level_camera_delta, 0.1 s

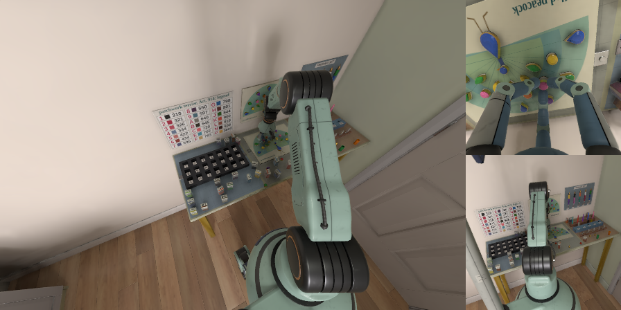R 185 697 624, 0 100 0, -94 0 33, 15, tips 0 -15 147, 13 7 146, -13 7 146. Base. Camera 1532, 0 81 59, 100 0 0

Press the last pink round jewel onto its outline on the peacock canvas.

R500509501500500500486t500502499i497499499m504498498 B500500500
